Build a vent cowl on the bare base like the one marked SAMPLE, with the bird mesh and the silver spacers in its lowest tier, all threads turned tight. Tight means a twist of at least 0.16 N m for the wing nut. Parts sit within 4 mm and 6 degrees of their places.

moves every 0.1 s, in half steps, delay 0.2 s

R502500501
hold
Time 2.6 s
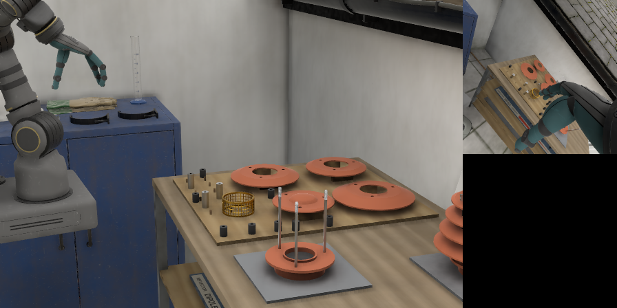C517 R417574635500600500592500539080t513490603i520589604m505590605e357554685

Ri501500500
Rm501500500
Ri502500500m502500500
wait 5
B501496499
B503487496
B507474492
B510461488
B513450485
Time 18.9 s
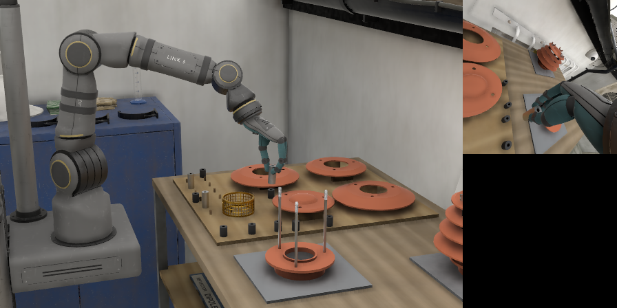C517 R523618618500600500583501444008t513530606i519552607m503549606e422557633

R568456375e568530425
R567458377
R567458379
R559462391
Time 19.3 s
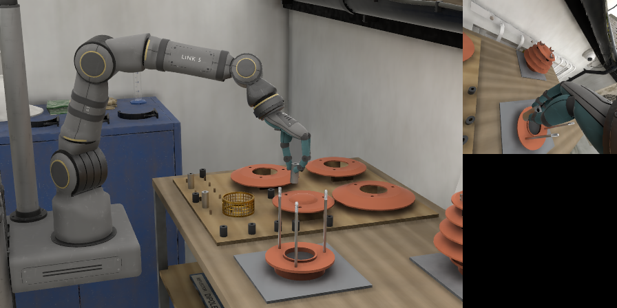C517 R533611598499600500583501444008t513530606i519552607m503549606e433560623

R549470409
R535486438
R521500461
R512506483
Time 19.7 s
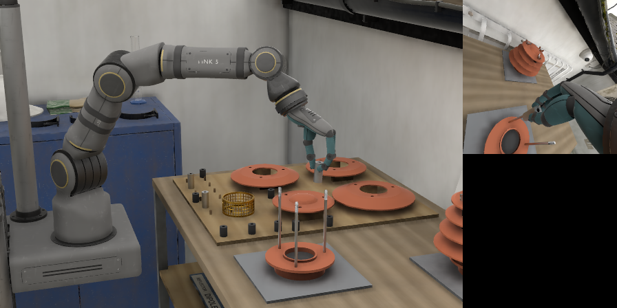C517 R542605581499600501583501444008t513530606i519552607m503549606e444568612

hold
hold
hold
hold
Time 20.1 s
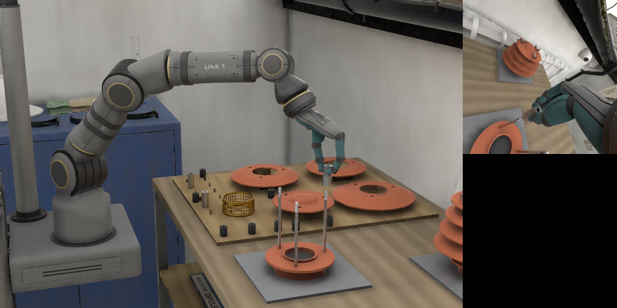C517 R545605576500600500583500444008t513530606i519552607m503549606e448571610

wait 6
R499502502501500498500
R497506503500500494500
R494510504500500487500
R494514504
R495514503501500492500
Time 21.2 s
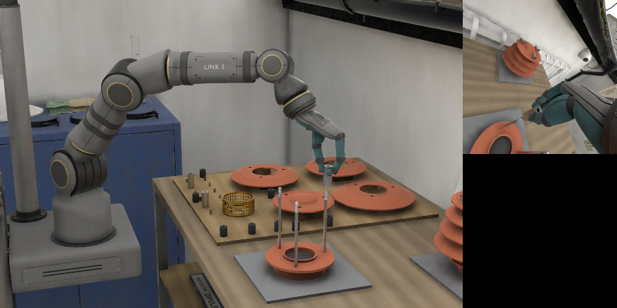C517 R545606576501600500583499444008t513530606i519552607m503549606e447570610

R497514501
R500516500
R500516500
hold
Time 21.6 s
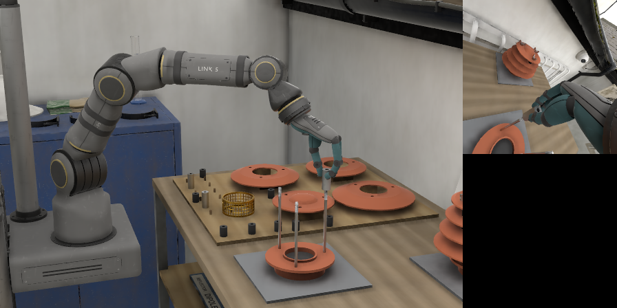C517 R544608576506600500583495444008t513530606i519552607m503549606e443568611

R500508500
hold
hold
hold
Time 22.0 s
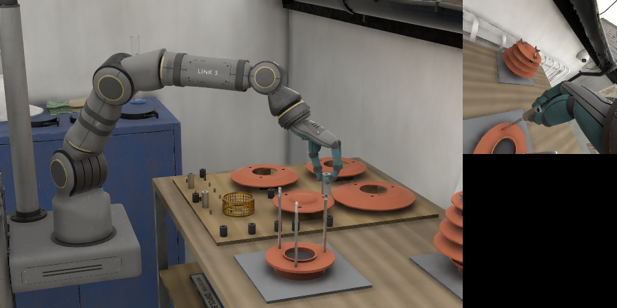C517 R544610576506600500583495444008t513530606i519552607m503549606e443568611

R500514500507500498500
R501532498515500494500
R499560496525500487500
R500582494535498484500
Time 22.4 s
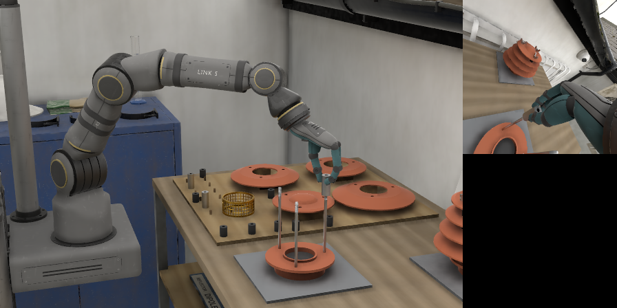C517 R544611576507600502583495444008t513530606i519552607m503549606e443568611

R498590493537498483500
R497590495537498483500
R499592496528500486500t497500498
R501596498518500491500t497498498e499526458
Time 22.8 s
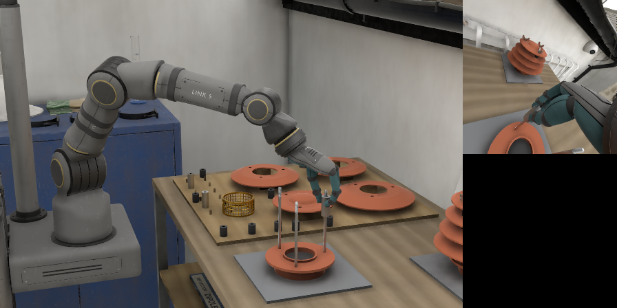C517 R544623576514597519583498444008t513530606i519552607m503549606e441569606

R500586500t496498498
R499568502t498503498
R497542501t500509497m500496498
R499524504502500501500t502511498m500498499
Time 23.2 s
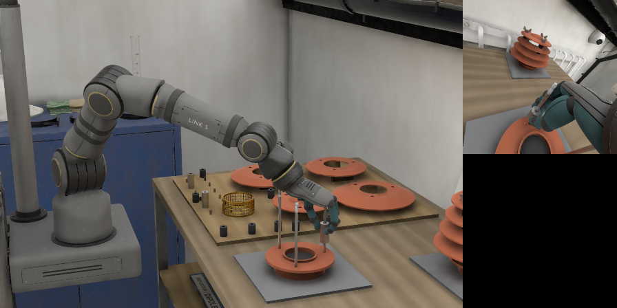C517 R545637576519594528583500444011t510525604i519550606m504547605e441572600

hold
hold
Rt502507499i499495499
hold
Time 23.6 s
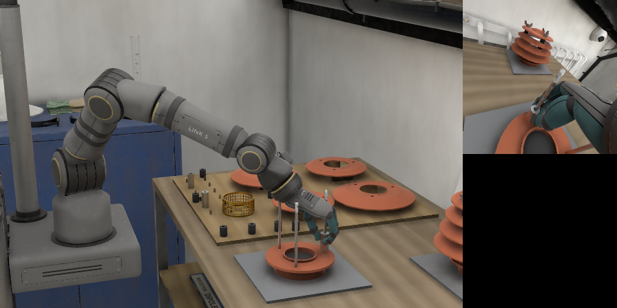C517 R544641576519594529583500444007t510530604i519552607m503547605e441574598

hold
Rt502506498e506494513
Re513490525
Re519486538
Re522486541
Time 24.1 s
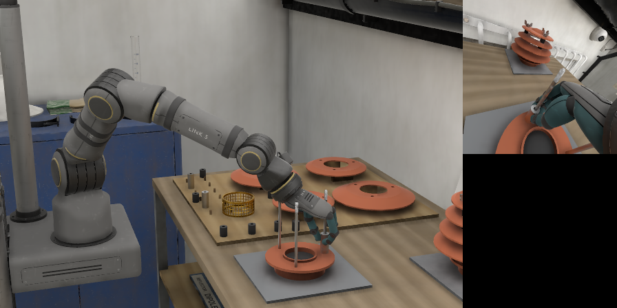C517 R544641576519594529583500444007t510530604i519552607m503547605e441574598

Re522488543
Rt502505499i499495499e522490541
Rt501502500i500498500m500499500
R501498503498496499500t500499500i500501500m500501500
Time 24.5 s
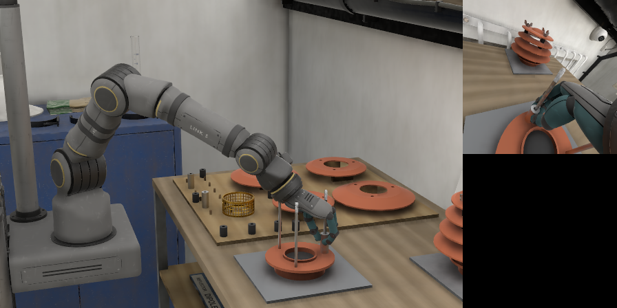C517 R544641576519594529583500444007t510530604i519552607m503547605e444572604

R501498503500498500500t500499500
R501496503t500498500i499502500m500502500
R501482503500502500500t500498500i499502500m500503500
R501462503t500495500i499505499m500505500
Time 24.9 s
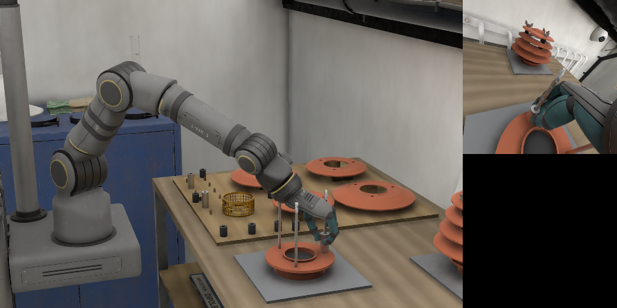C517 R544641576519594529583500445009t509529604i519554607m503548605e446571607

R502426501t502490500i500509499m501512500
R502394501i501508498
R500372500t503493500i502504499m502508500
R499366502
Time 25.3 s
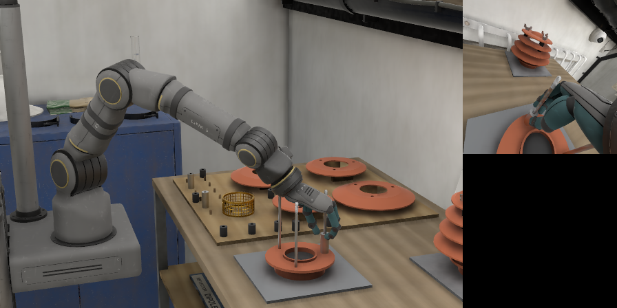C517 R544636576519594529583500444019t510524604i518558607m503554605e445570609

R494386511499498502500
R487414521497498501500
R471454550497498503500
R453486579494496504500
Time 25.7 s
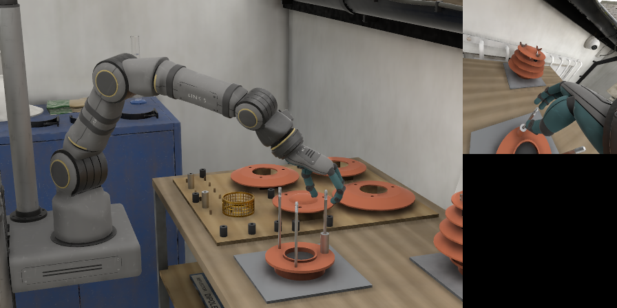C517 R544617576519594529583500444032t512517604i520562606m505561605e443567612

R438508608492496506500
R427518621490494505500
R423522628490494505500
R422524630490494505500
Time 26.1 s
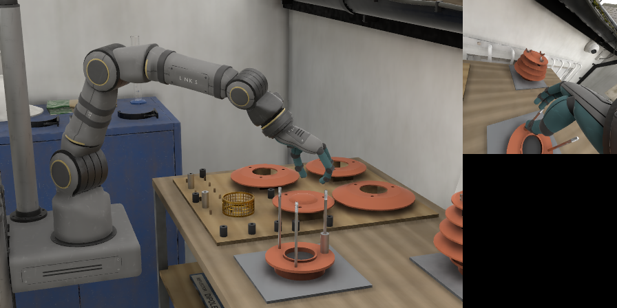C517 R538612586517595526584500446032t513517604i520562606m505561605e436562619

R422526630492494506500
R422526630491494508500
R422526630491494508500
R422524630491494508500
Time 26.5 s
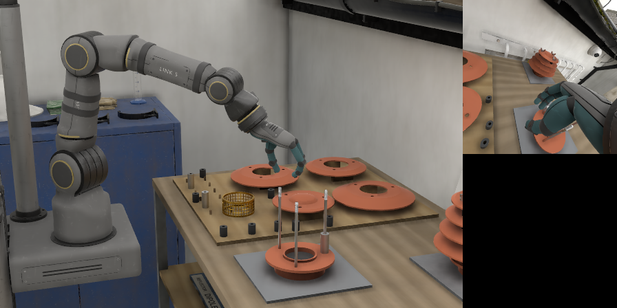C517 R526615606515597521586499448032t513517604i520562606m505561605e422557631

R422524630489494507500
R423524628489494507500
R423526628489494507500
R423526628492494506500
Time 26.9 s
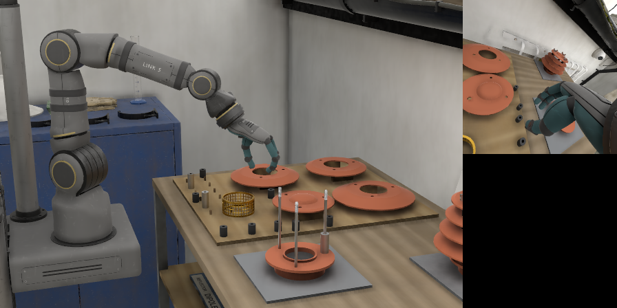C517 R514619626511598517587499451032t513517604i520562606m505561605e409557639

R423526628492494506500
R422526630492494506500
R422526630491494508500e453520516
R424524631491494508500e468512502
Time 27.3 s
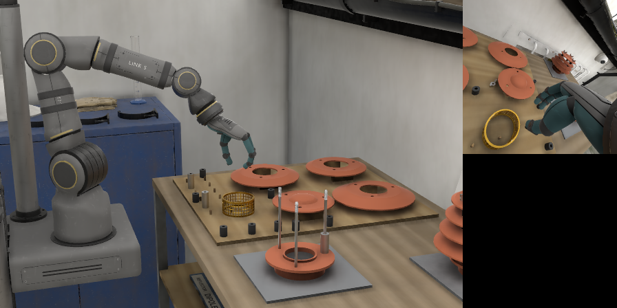C517 R502623647508599512589499454032t513517604i520562606m505561605e398560645

R424524629491494508500e480506496
R424522629492494506500e492502499
R423524628490494505500
R423524628490494505500
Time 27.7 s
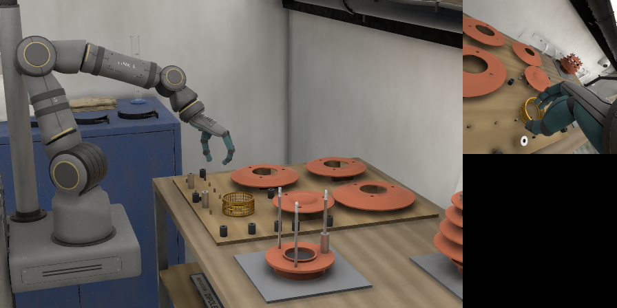C517 R490627667504600507590499456032t513517604i520562606m505561605e391562647

R431532614492496506500
R444540595494496506500
R462544565
R479544537e522498516
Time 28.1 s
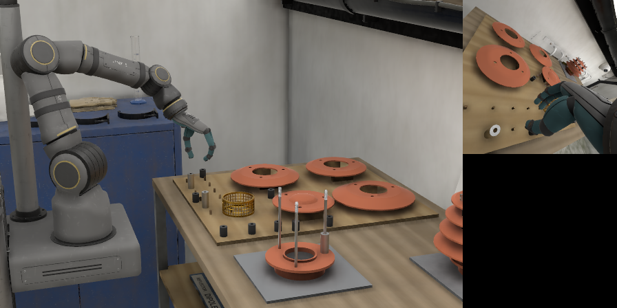C517 R478631686502600501591499459032t513517604i520562606m505561605e391563649

R491532516e517498507
R499520504
hold
hold
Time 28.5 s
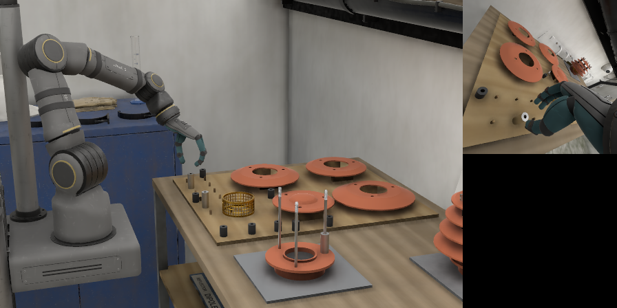C517 R473638695500600499592500460032t513517604i520562606m505561605e395562652

R503500499
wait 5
R503500497
hold
hold
hold
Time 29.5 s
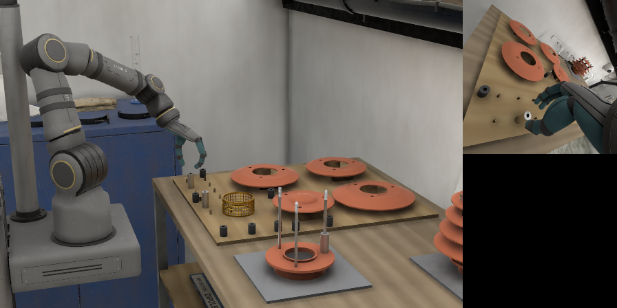C517 R473639695500600500592500460032t513517604i520562606m505561605e395562653

R503484499
R503466499
R502440501
R501424498
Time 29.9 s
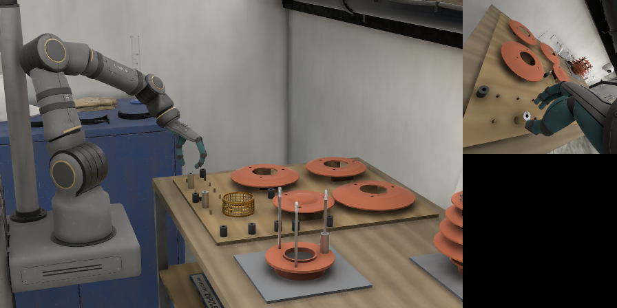C517 R473637695500600500592500460032t513517604i520562606m505561605e395562652

R501426498
R501442498
R501464498
hold
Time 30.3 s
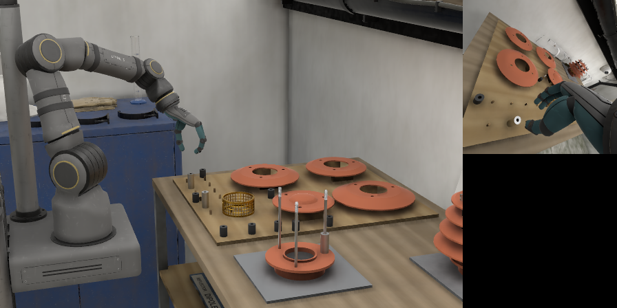C517 R473626695500600500592500460032t513517604i520562606m505561605e393562649

hold
R503498499
hold
hold
